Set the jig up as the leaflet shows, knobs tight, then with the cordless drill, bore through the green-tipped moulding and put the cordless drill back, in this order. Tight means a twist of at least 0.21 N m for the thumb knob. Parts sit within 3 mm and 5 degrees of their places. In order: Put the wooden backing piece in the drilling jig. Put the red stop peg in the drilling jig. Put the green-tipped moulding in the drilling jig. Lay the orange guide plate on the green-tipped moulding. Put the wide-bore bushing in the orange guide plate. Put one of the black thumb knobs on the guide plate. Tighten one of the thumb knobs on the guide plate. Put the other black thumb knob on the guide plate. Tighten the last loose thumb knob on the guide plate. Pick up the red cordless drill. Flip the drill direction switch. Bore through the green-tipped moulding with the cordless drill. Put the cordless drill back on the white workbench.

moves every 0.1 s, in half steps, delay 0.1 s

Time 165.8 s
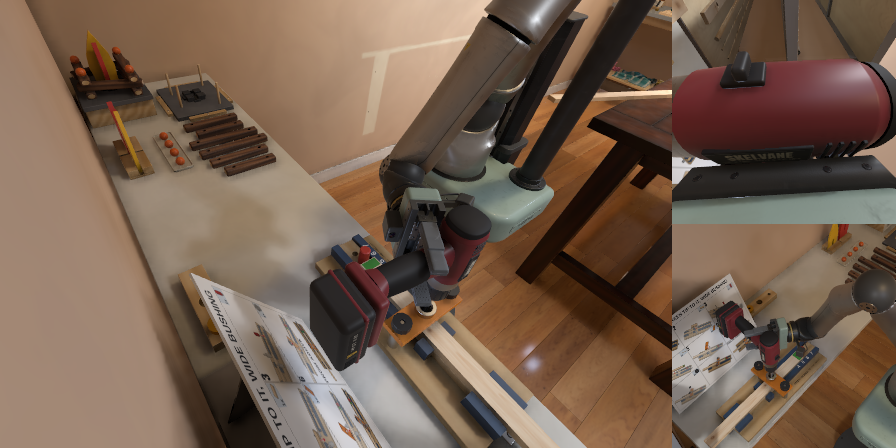C546 R537585312502501400500400499060e576505386

hold
hold
hold
R505518503
hold
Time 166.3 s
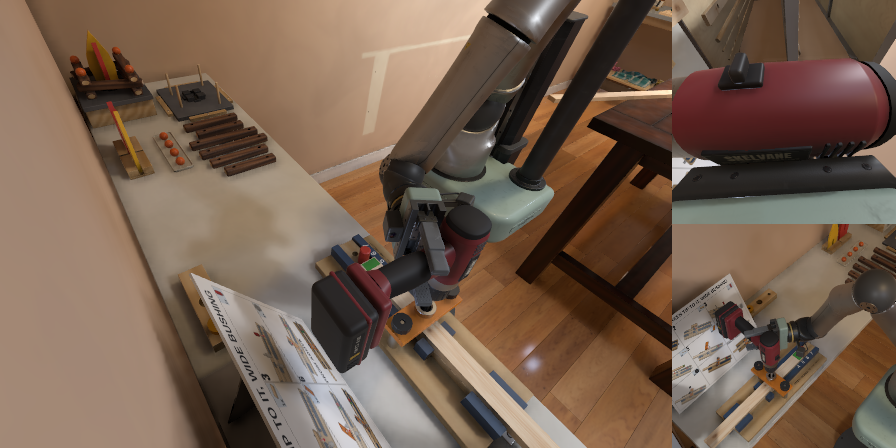C546 R538585312503501400500400499060e576505386

hold
hold
R507520505
hold
hold
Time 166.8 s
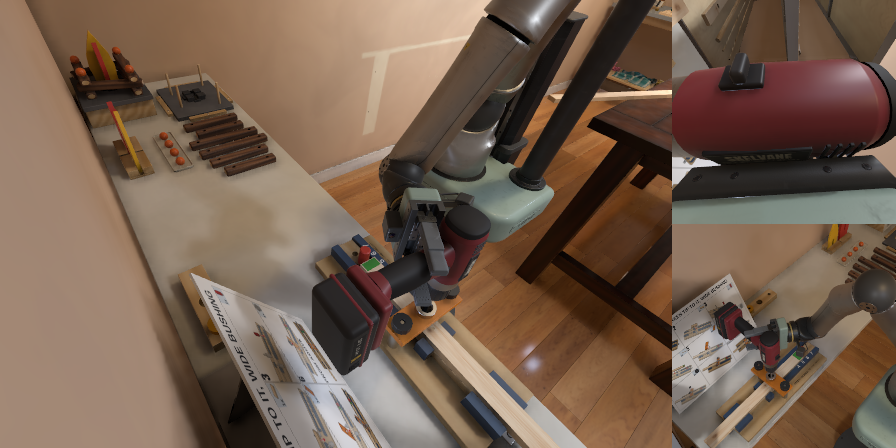C546 R537585312503501400500400499060e576505386

hold
hold
hold
hold
hold
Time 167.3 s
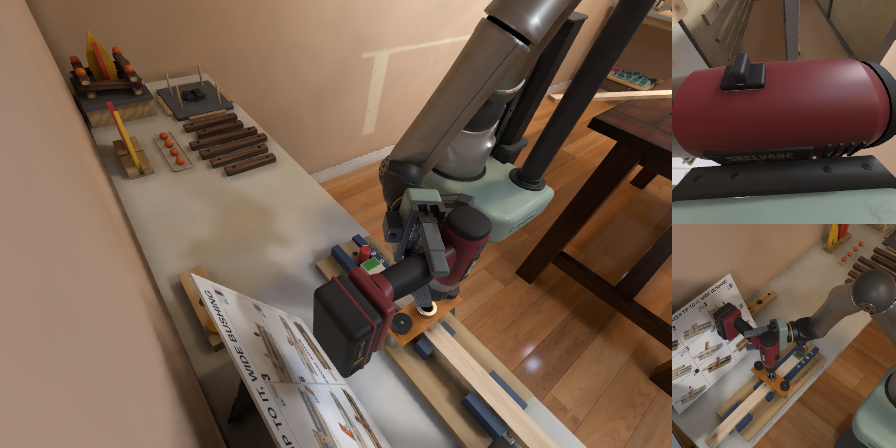C546 R538585312503500400500400500060e576505386

hold
hold
hold
R505520505
R505520505
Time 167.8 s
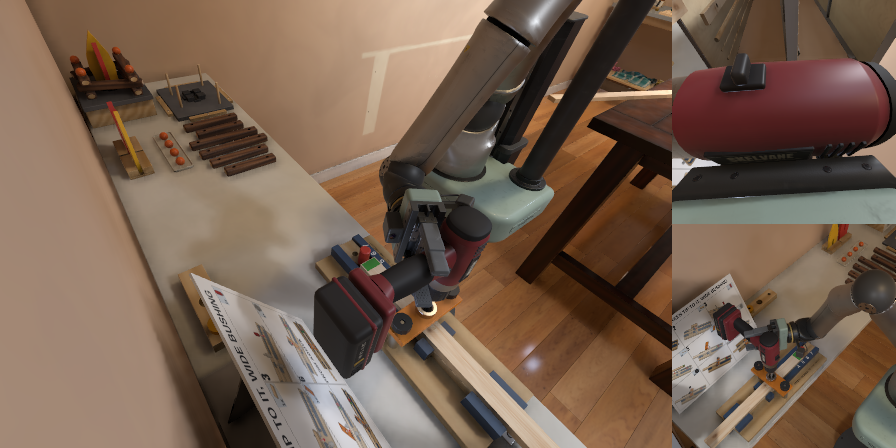C546 R537585312502500400500400500060e576505386

hold
hold
hold
hold
hold
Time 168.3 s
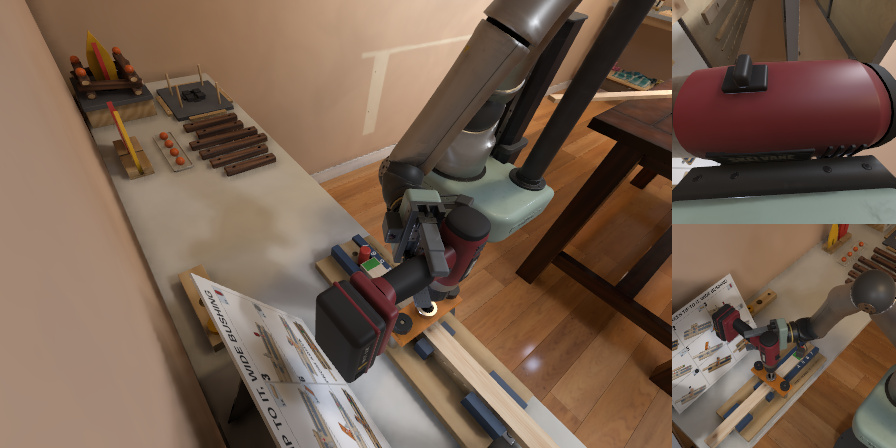C546 R537585312503500400501400500060e575505385

R507520505
hold
hold
hold
hold
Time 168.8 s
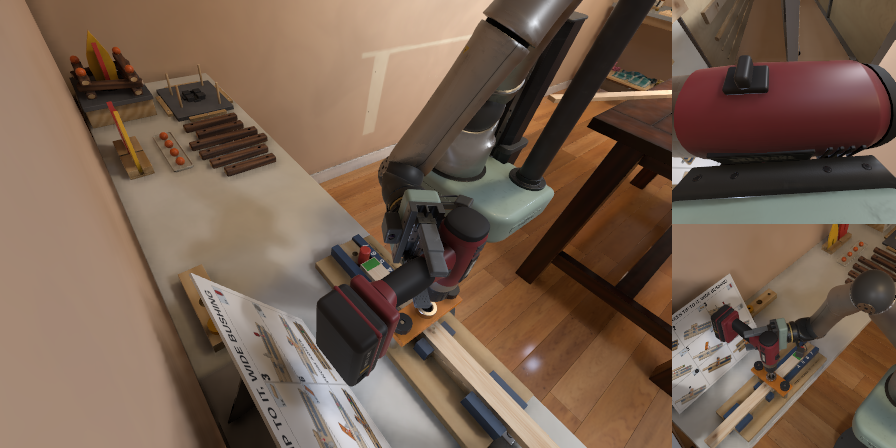C546 R537585312503500400501400500060e575505385

R508520506
hold
hold
hold
hold
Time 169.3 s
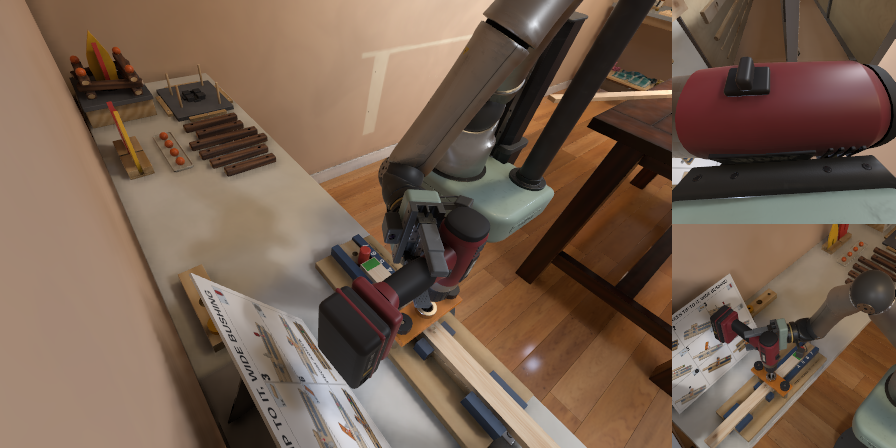C546 R537585312503499400501400501060e575506385

hold
hold
hold
R505520505
R504522501501500504500
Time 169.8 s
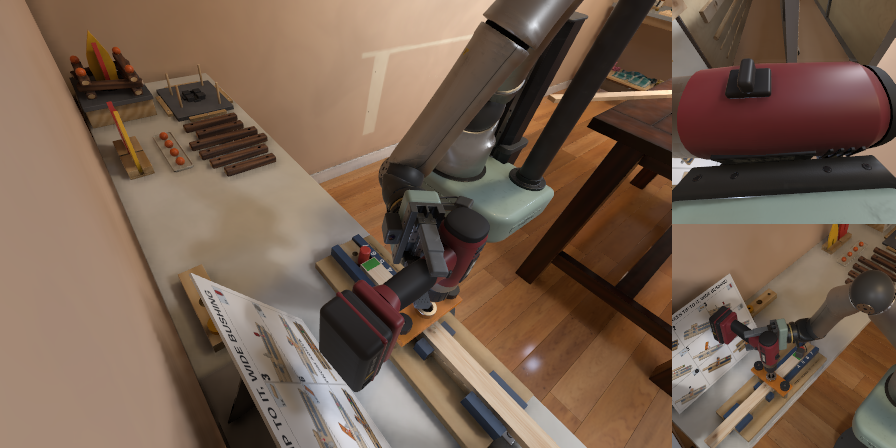C546 R537586312502499400501400501060e575506385

R504522501501500504500
hold
hold
R508522506
hold
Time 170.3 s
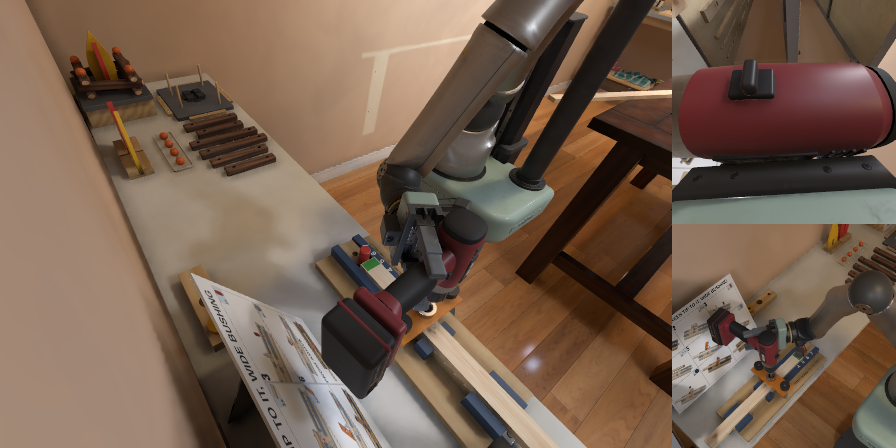C546 R537586311503499400502400501061e575506384

hold
hold
hold
R508524506
hold
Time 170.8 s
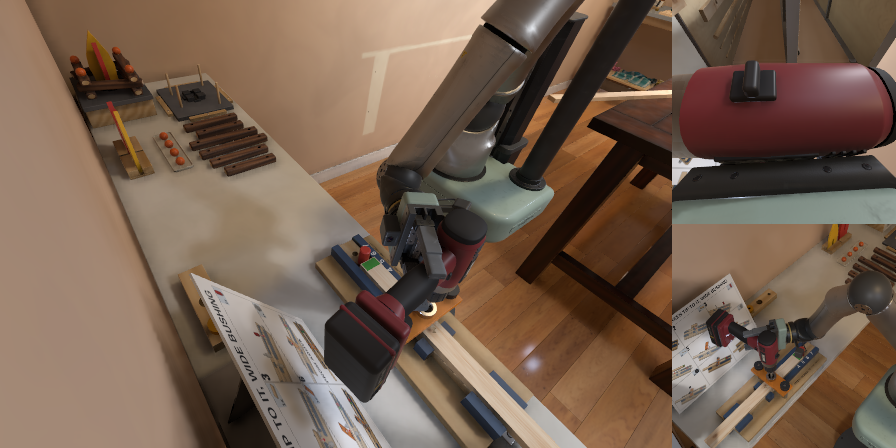C546 R537586311503499400502400502061e575507384

hold
hold
hold
hold
hold
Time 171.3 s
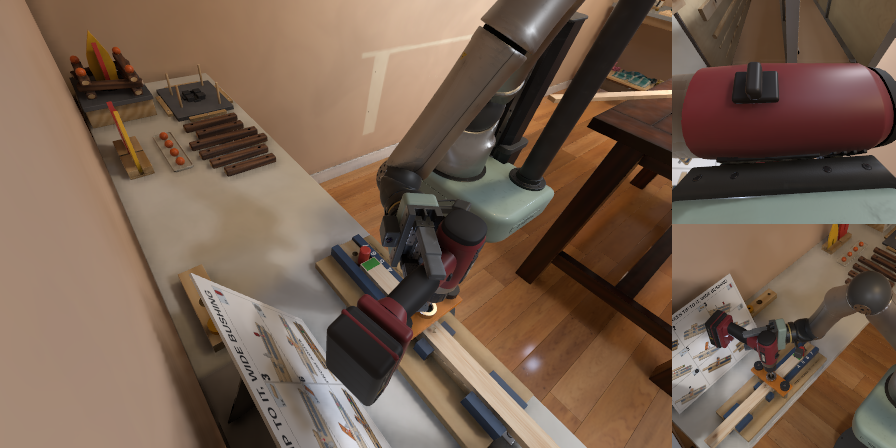C546 R537586311502498400502400502061e575507384

hold
R510524508
hold
hold
hold
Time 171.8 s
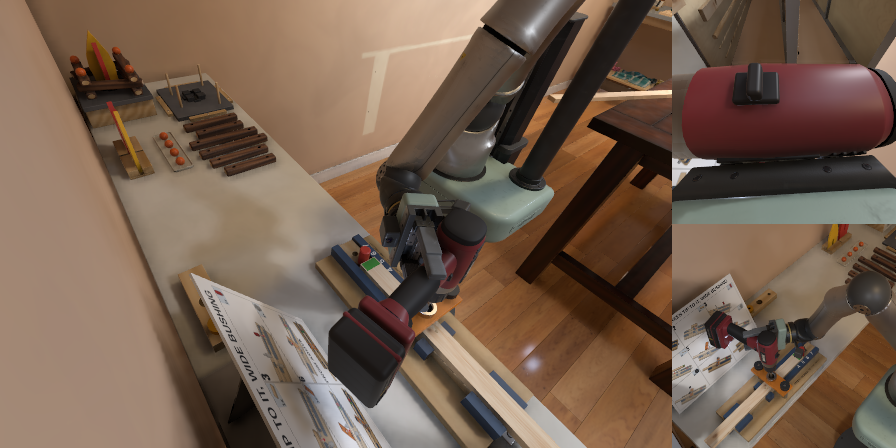C546 R537586311503498400502400502061e575507383

hold
R510524508
hold
hold
hold
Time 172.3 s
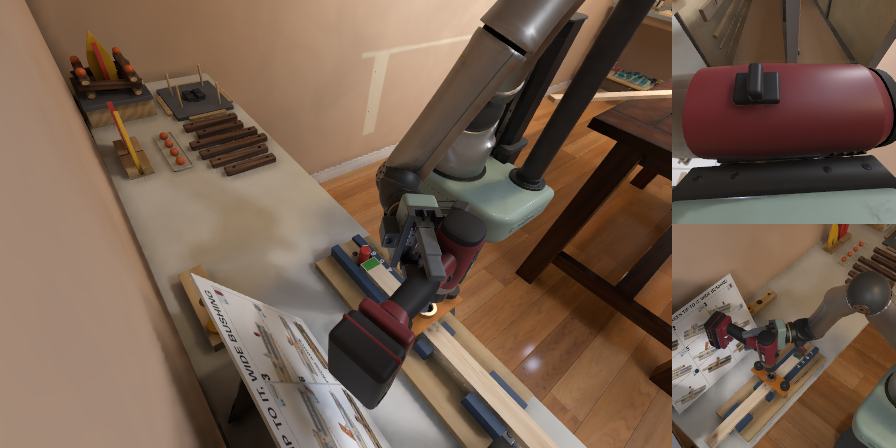C546 R536586311503498400502400502061e575507383

hold
hold
R508526508
hold
hold
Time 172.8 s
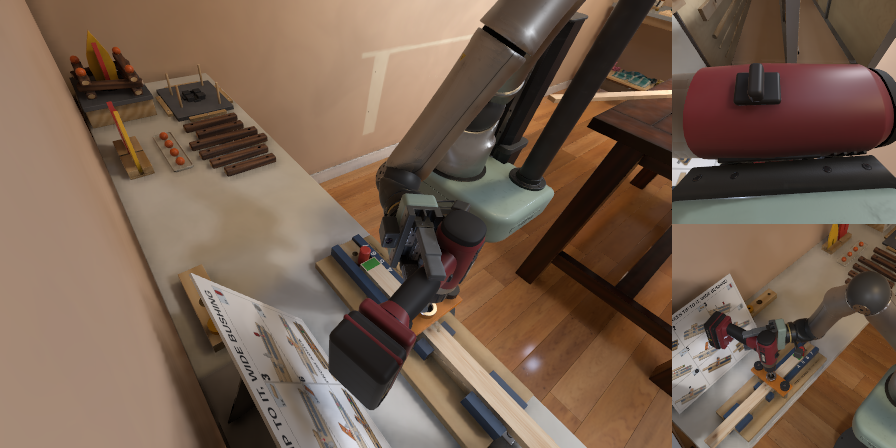C546 R536586311503498400502400502061e574507383

hold
hold
hold
R510526510
hold
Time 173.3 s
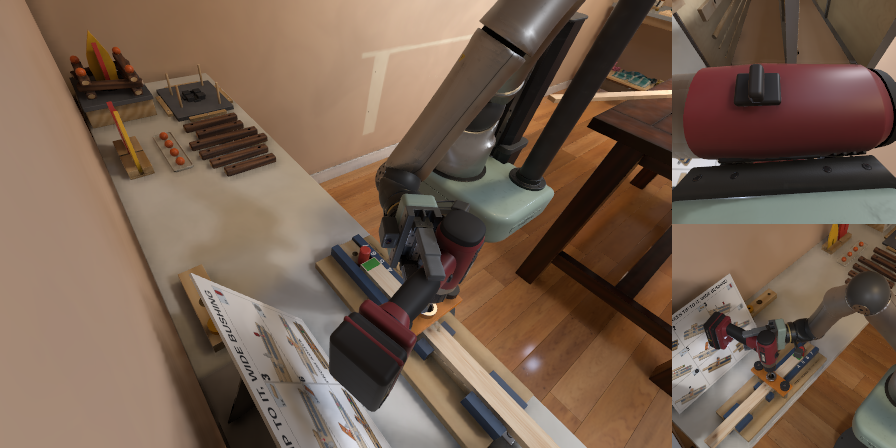C546 R536586311502498400502400502061e574507383

hold
hold
hold
hold
R512526509
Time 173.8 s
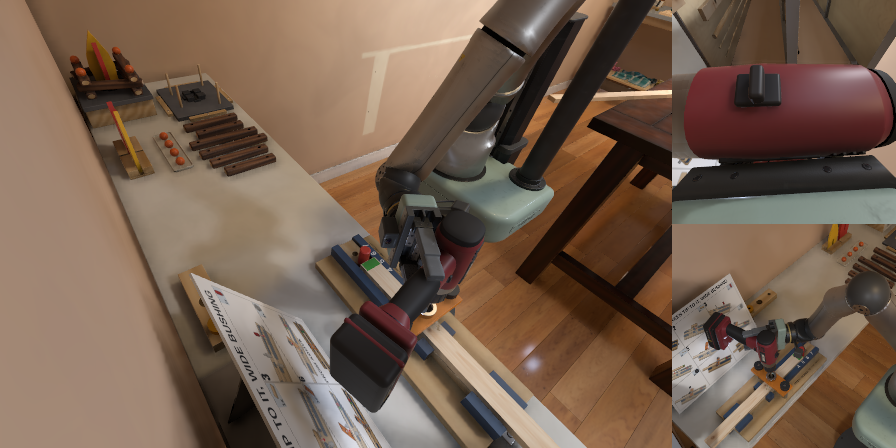C546 R536586311502498400502400502061e574507383

hold
hold
hold
R510526510
hold
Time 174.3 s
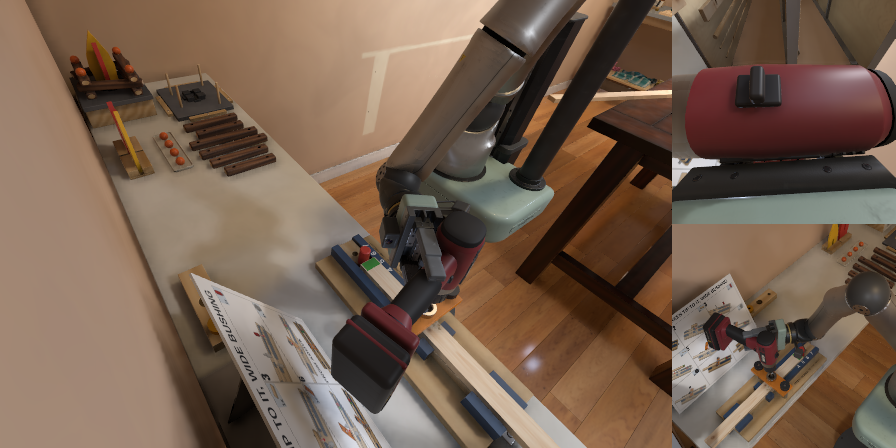C546 R537586311503498400502400502061e574507383

hold
hold
hold
hold
hold
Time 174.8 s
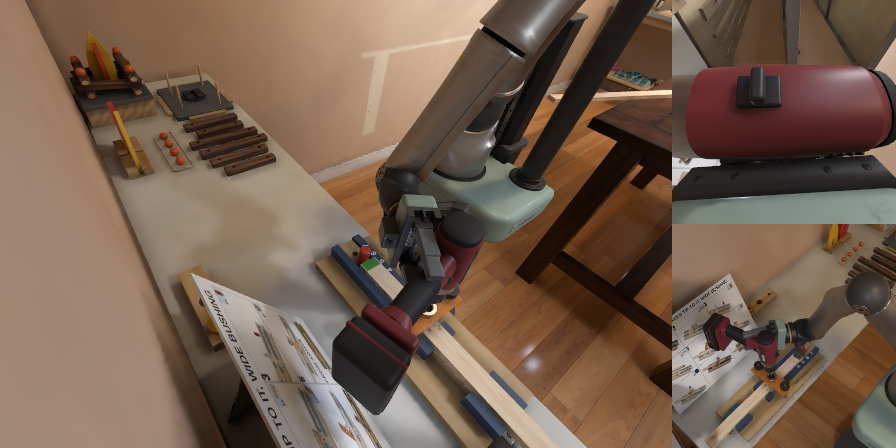C546 R536587311502498400502400502061e574507383

R510528508
hold
hold
hold
hold
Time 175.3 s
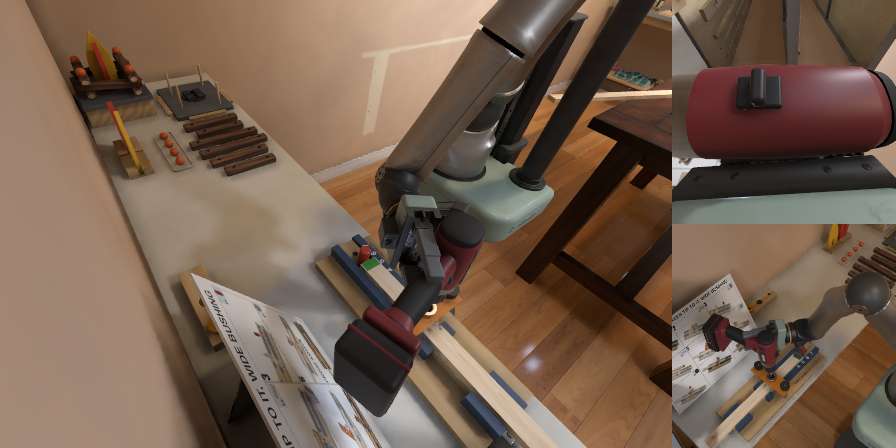C546 R536587311503498400502400502061e574508383

hold
hold
hold
hold
R512528509
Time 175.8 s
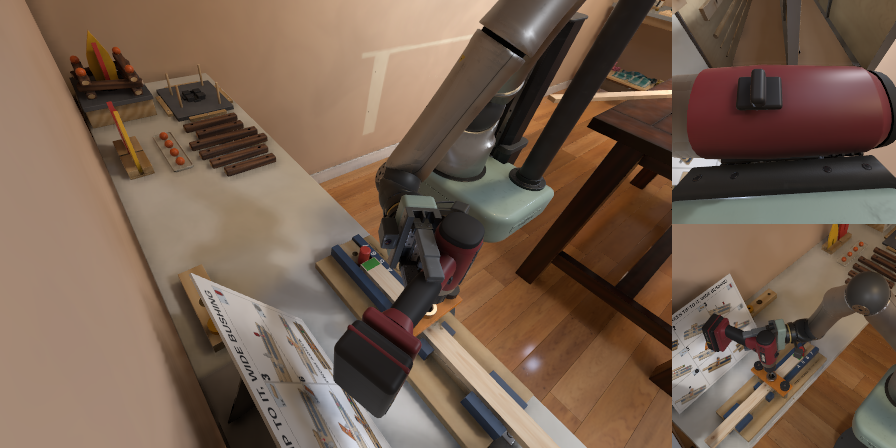C546 R536587311503498400502400502061e574507383

hold
hold
hold
hold
hold
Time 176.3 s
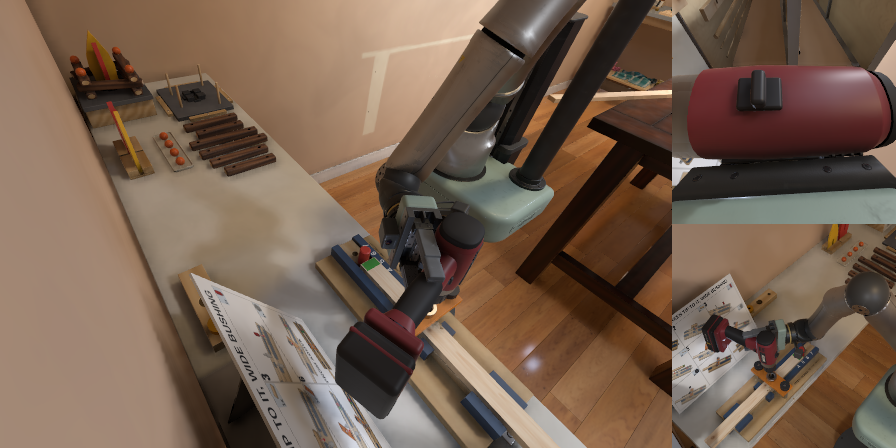C546 R536587311502499400502400501061e574508383

hold
hold
hold
hold
R508528508
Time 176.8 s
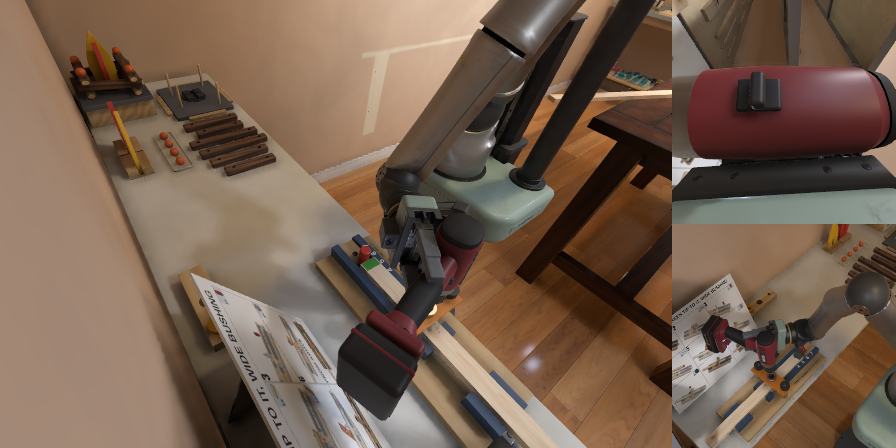C546 R536587311503499400502400501061e574507383

hold
hold
hold
R510526508
hold
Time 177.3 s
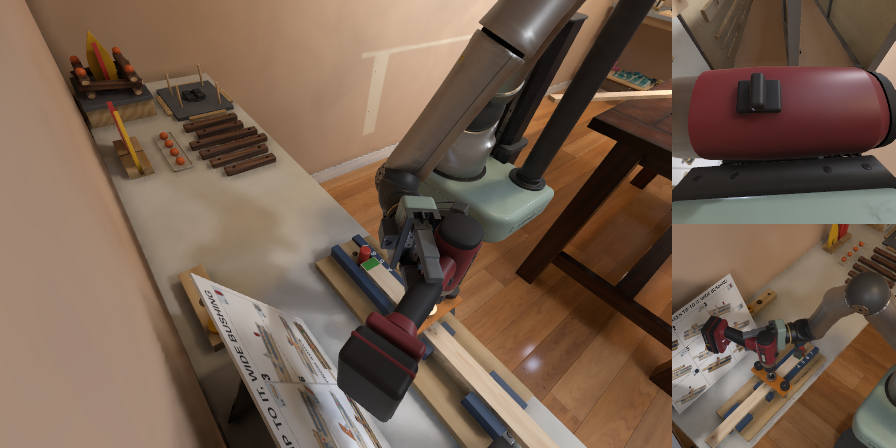C546 R536587311503499400502400501060e574508383

hold
hold
hold
hold
hold
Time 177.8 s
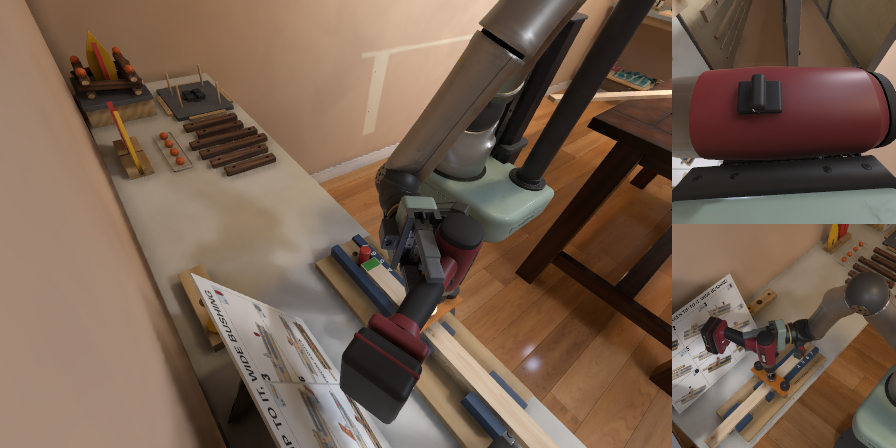C546 R536587311503499400501400501060e574508382

hold
hold
hold
hold
hold
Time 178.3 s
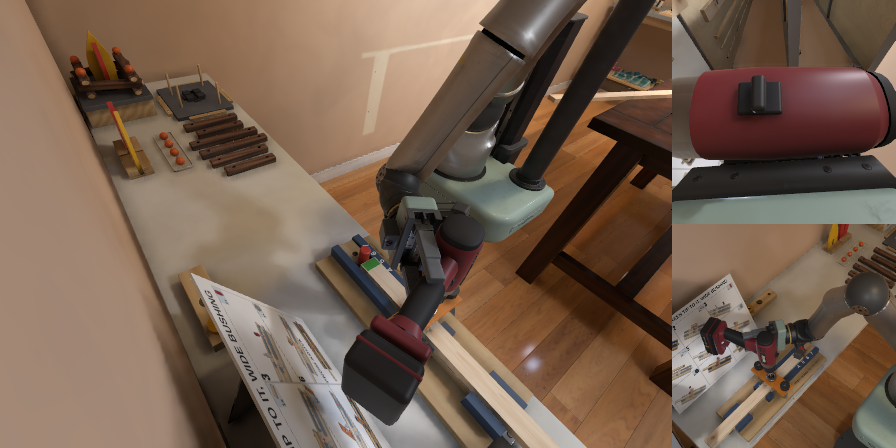C546 R537587311503499400502400501060e574508382

hold
hold
hold
hold
hold
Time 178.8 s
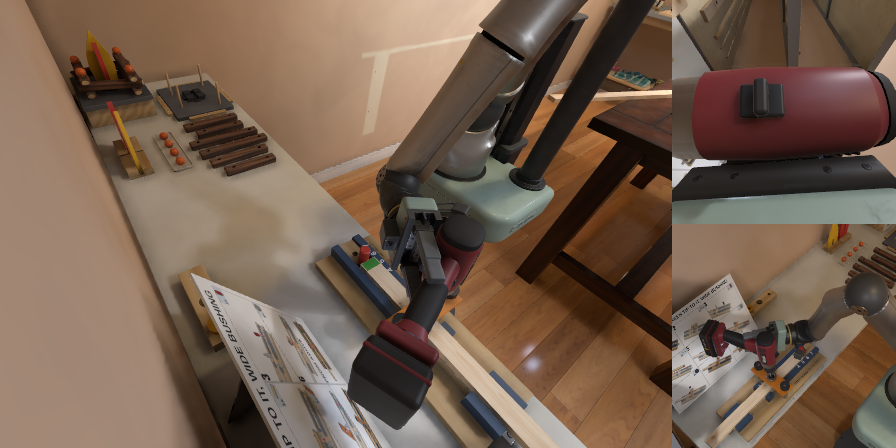C546 R537588311503498400502400502060e574508382

hold
hold
hold
hold
hold
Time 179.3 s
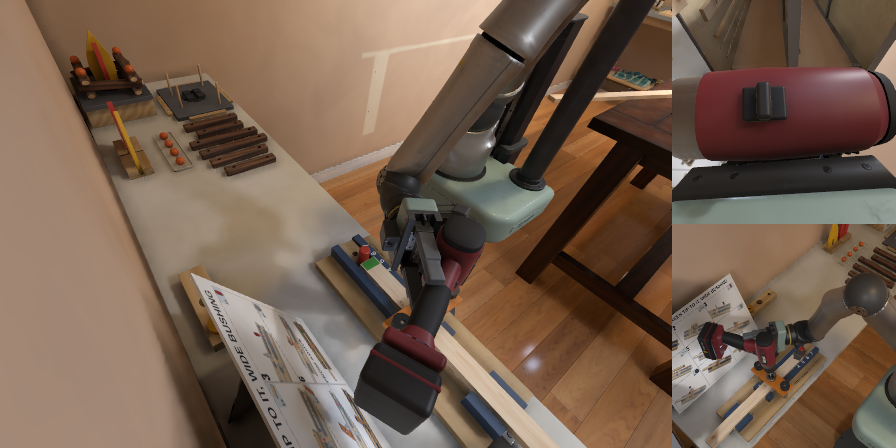C546 R537588310502498400502400502059e574508382

hold
hold
hold
hold
hold
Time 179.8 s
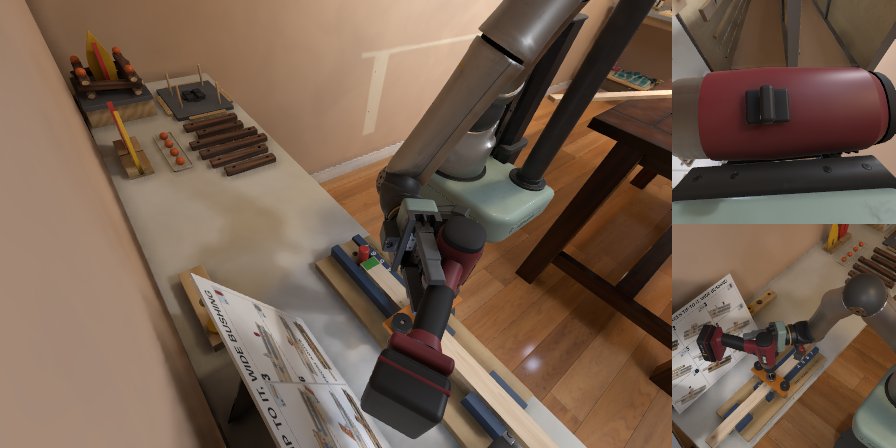C546 R537588310502497400502400503056e574509381

R509526510506500499460
R507526511506502499460
R507530513508500500460
R511530514508498500490
R511530514508498500490
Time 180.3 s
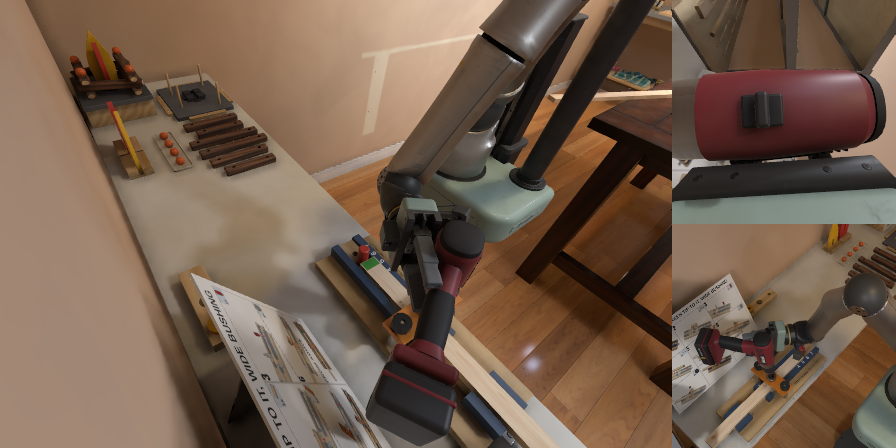C546 R536587310501496400501400504044e574508382

R511530514508498500490
hold
R509530512506496501500
R506530509505496503500
hold
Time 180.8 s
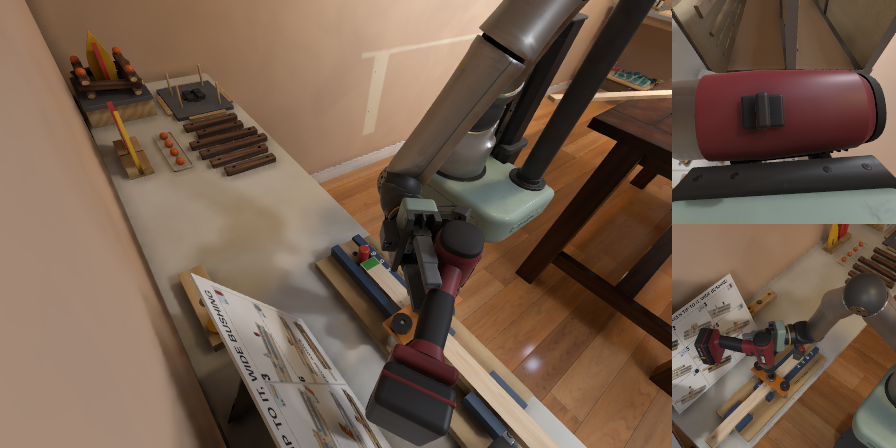C546 R536587310501496400501400504044e574508382

hold
hold
hold
hold
hold
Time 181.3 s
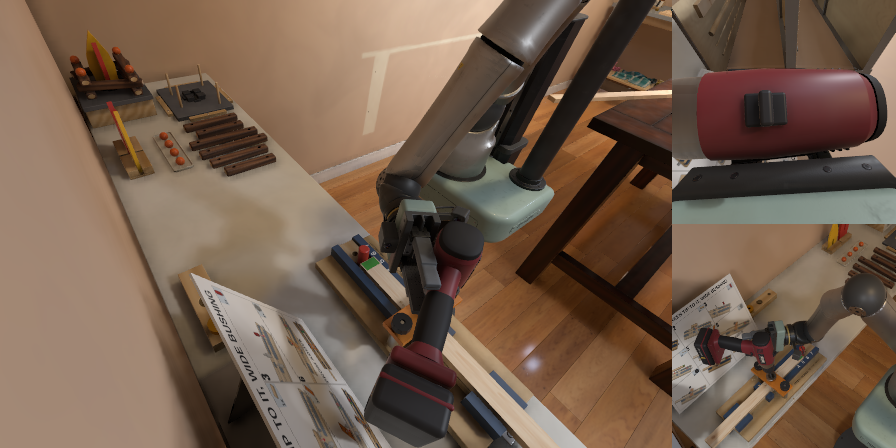C546 R536588310501496400502400504045e574509381

hold
hold
hold
hold
R509530512
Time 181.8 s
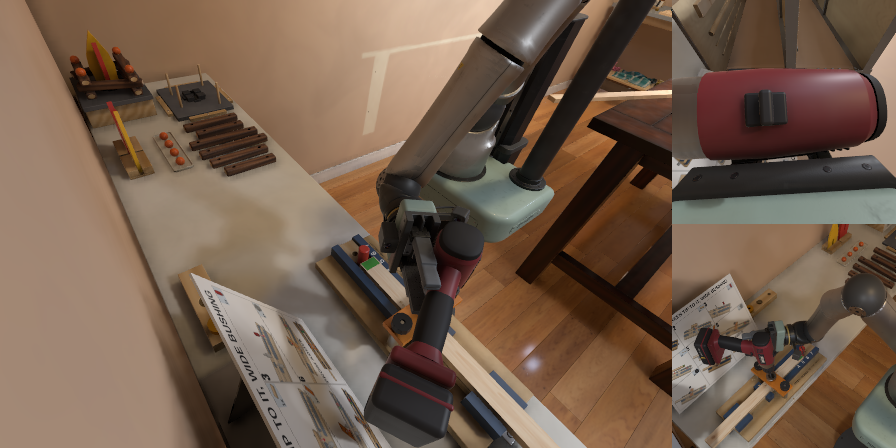C546 R536588310501496400502400504045e574509381

hold
hold
hold
hold
hold
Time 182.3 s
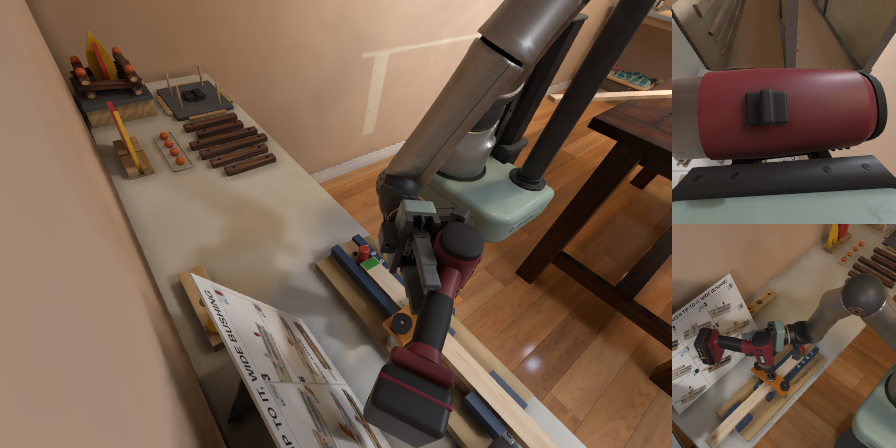C546 R536588310501496400502400504045e574509381

hold
hold
hold
hold
hold
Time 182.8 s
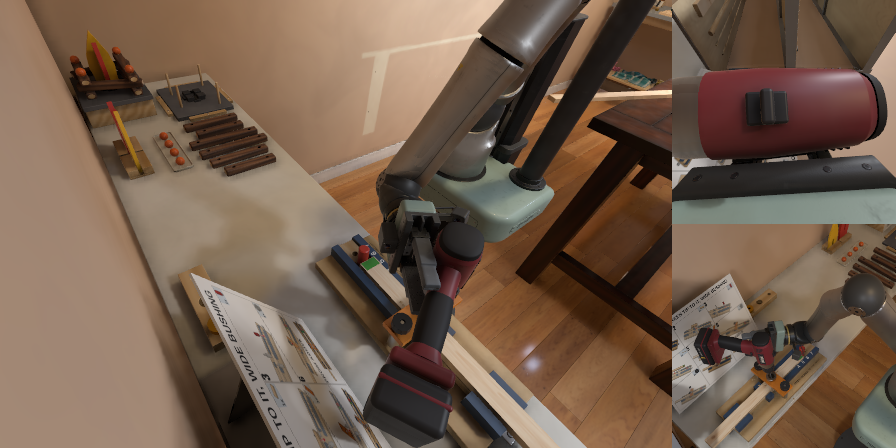C546 R536588310501496400502400504045e574509381

hold
hold
R511532512
hold
hold
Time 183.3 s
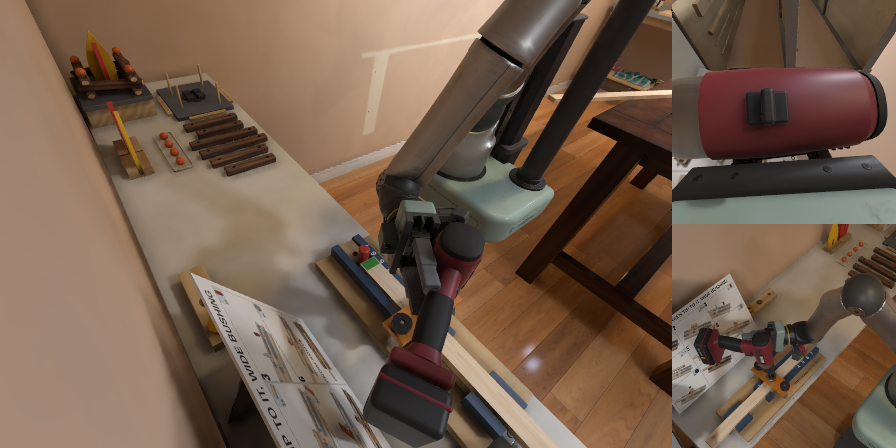C546 R536588309501495400501400505045e574509381

hold
hold
hold
hold
hold
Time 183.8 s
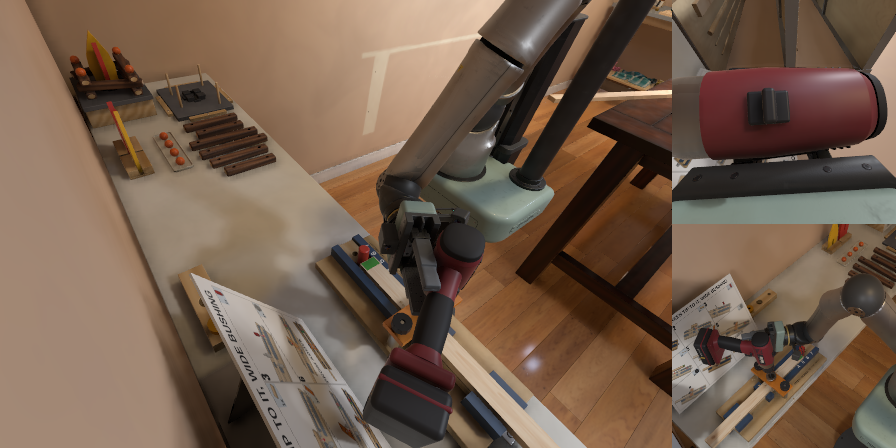C546 R536588309501495400502400505045e574509381

hold
hold
R509532514
hold
hold
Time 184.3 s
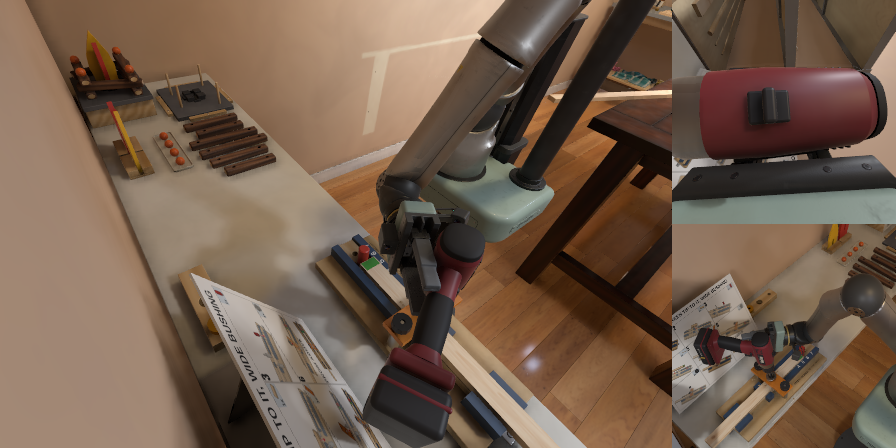C546 R536588309501495400501400505045e573509380

hold
hold
hold
hold
hold
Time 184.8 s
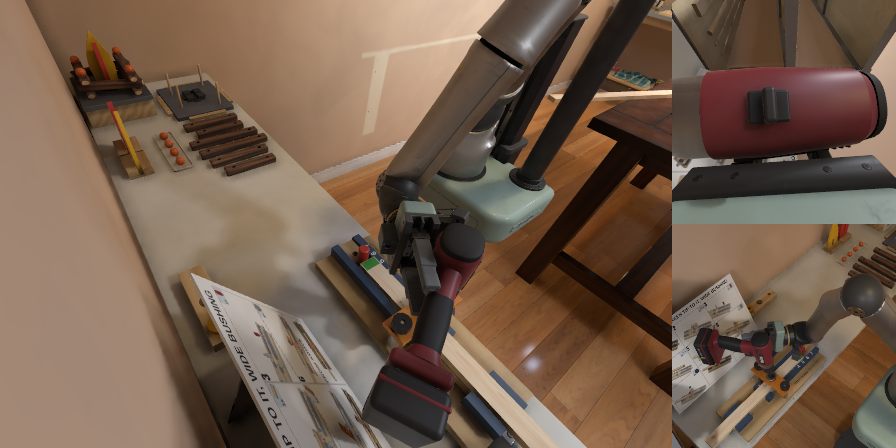C546 R536588309501495400501400505044e573509380

hold
hold
R511534514
hold
R511534514509496502490
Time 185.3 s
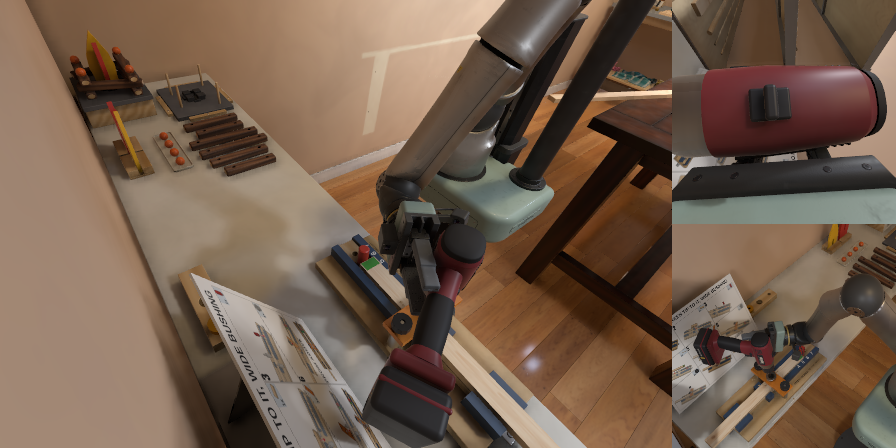C546 R536588310500494400501400506040e573510380

R508520508507496503465
R505506503503498503500
R500500502500500500500
hold
hold
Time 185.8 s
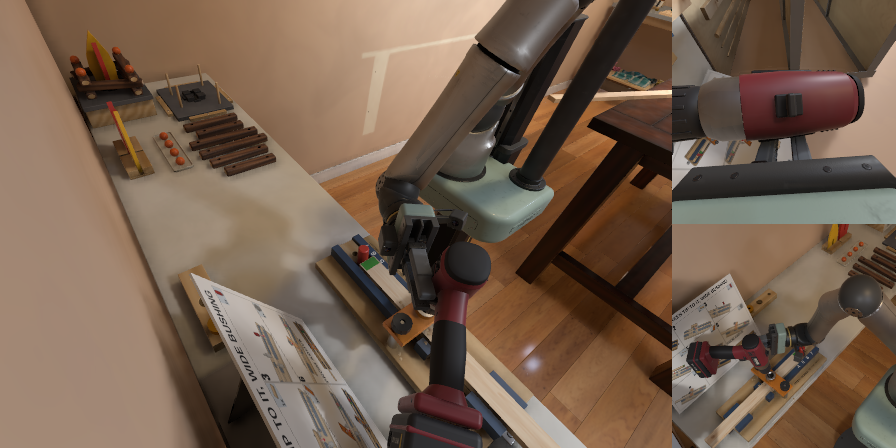C546 R537591311502497400501400503015e573510380

hold
hold
hold
R500502500498500500511
hold
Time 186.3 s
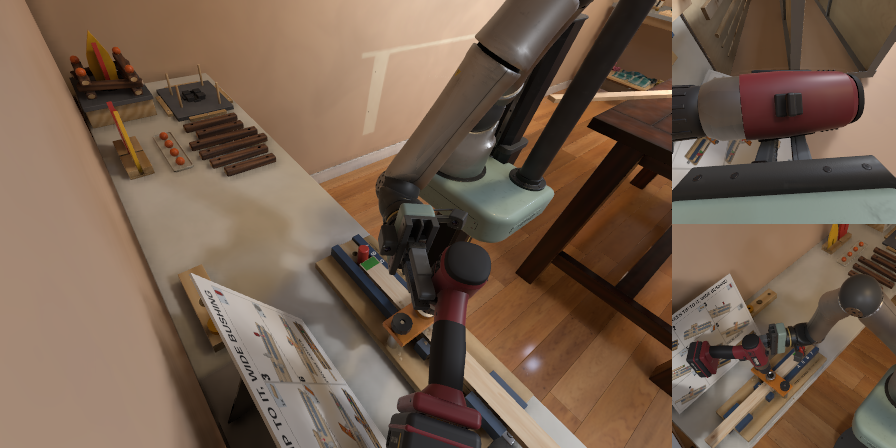C546 R537591311502497400502400503017e573510380

hold
hold
R500500502500500500521
R495500505502494500500
R490500509503488497515
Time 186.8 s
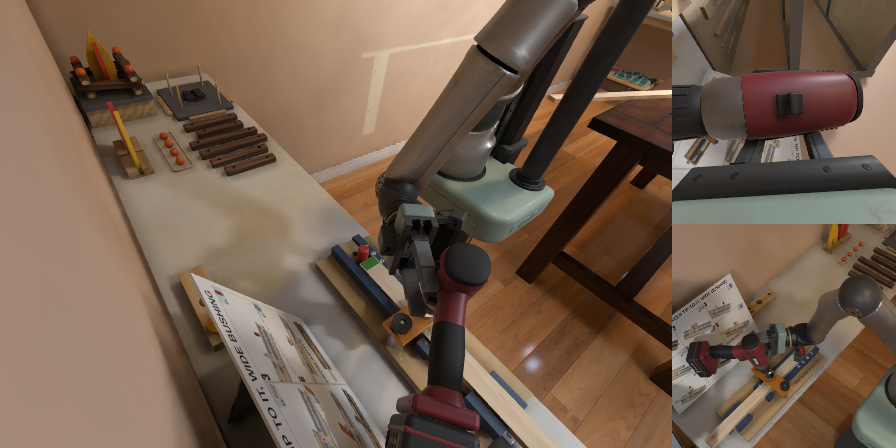C546 R536591311502497400502400503047e573511379

R488502509505484495500
R493504506505478495512
R498504502507472494500
R500502500507470494510
R502502502507470494500e483516489
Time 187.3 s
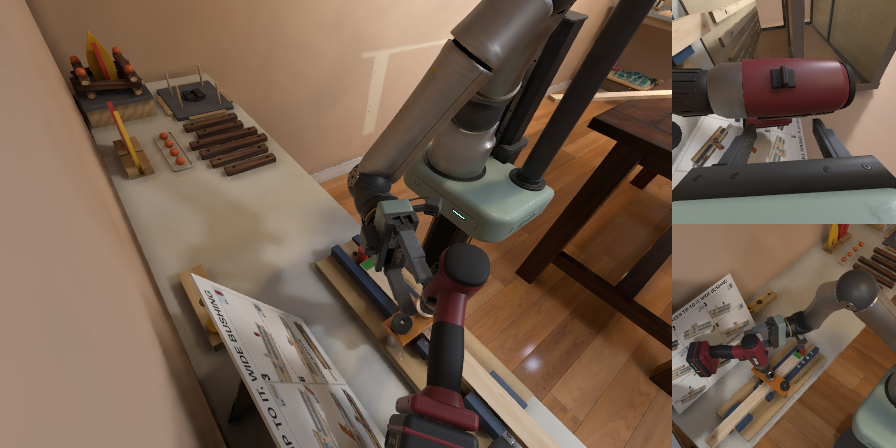C546 R535591312523502403497400498084e567512380

R504504499509470494500
R509502494509468494500
R512502491508468492500
R516502488508470492500
R518502488507470494503
